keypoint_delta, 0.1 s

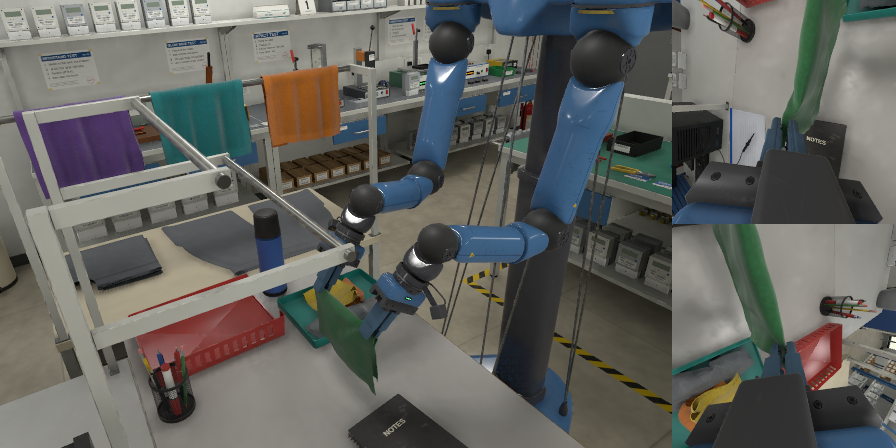R -64 628 938, -49 82 -29, -70 -57 -42, 9. L 36 626 771, -59 80 -11, 70 57 43, 11. Base. Camera 834, -2 45 89, 100 5 0

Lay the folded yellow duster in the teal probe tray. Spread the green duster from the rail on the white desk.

R500519500496498499503503503 L500519500496498498503503502 B500500500
